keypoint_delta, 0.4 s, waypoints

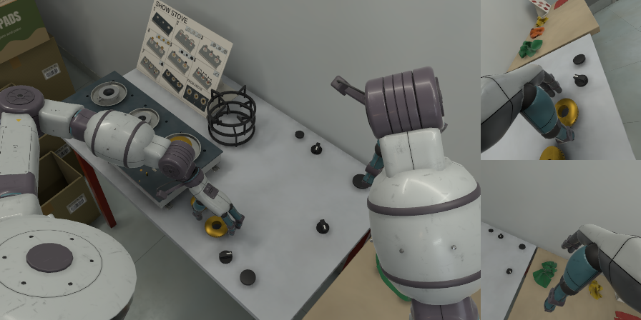R 286 601 486, 0 100 0, 77 0 63, 119, tips 21 -14 152, 30 130 154, 6 130 155. L -63 1141 668, 1 100 0, -92 1 39, 92, tips 22 -2 153, 30 -114 155, 6 -114 155. Base. Camera 1183, 1 78 62, 100 -1 0

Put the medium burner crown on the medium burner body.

R499499501501501499501501499t500500500i500500500 L501521501513500494486501505t500492500i500508500m500508500 B500500500
